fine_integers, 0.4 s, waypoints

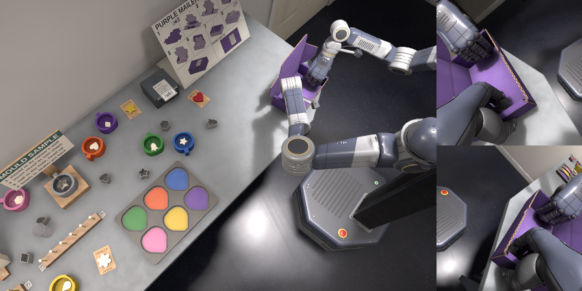R 460 -103 20, 1 -18 -98, -13 98 -18, 7, tips 15 34 124, 21 57 125, 4 56 124, -12 56 121, -27 64 109. L 470 107 22, -2 28 -96, -8 96 28, 5, tips 16 -41 122, 21 -60 124, 4 -62 124, -12 -62 120, -28 -63 110. Base. Camera 270 804 1183, 26 -31 -92, -76 -65 1
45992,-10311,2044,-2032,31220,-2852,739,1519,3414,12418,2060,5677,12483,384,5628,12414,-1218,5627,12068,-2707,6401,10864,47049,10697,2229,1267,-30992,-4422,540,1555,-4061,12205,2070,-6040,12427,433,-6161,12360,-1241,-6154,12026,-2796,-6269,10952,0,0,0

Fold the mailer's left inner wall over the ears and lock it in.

45984,-10146,2018,-2062,31218,-2822,2132,1522,2561,12362,2059,6644,12471,382,6625,12411,-1219,6837,12103,-2710,7282,10867,46960,10345,2124,1229,-30993,-4344,19,2056,-7162,10565,1982,-4409,11792,421,-5415,12067,-1199,-5811,11957,-2796,-6113,10952,0,2,0
